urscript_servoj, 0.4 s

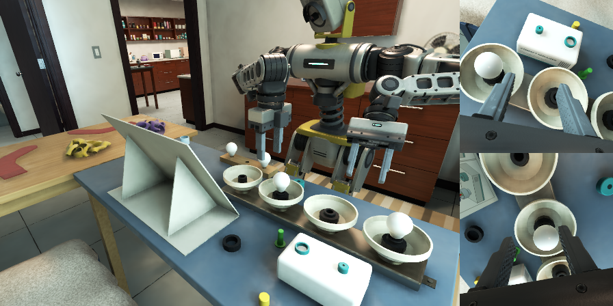R joints 80 -14 -66 51 -114 104 151, 487 101 182, -1 -1 -100, -100 1 1, 53. L joints 73 81 -82 137 -141 74 79, 431 323 178, 67 18 -72, 26 -97 0, 51. Torso joints 415. Base. Camera 966 494 450, -60 -69 -40, -74 67 -4
servoj([1.4044, -0.2452, -1.1495, 0.8883, -1.9948, 1.8214, 2.6308]) # right
rq_move(131) # right
servoj([1.2738, 1.4096, -1.4276, 2.3852, -2.4602, 1.2913, 1.3744]) # left
rq_move(136) # left
set_torso([0.415])
set_base([0.000, 0.000, 0.0000])

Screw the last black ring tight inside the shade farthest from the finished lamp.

servoj([1.4044, -0.2435, -1.1492, 0.8900, -1.9945, 1.8221, 2.6309]) # right
servoj([1.2732, 1.4070, -1.4273, 2.3852, -2.4616, 1.2937, 1.3767]) # left
set_base([0.000, 0.000, -0.1855])
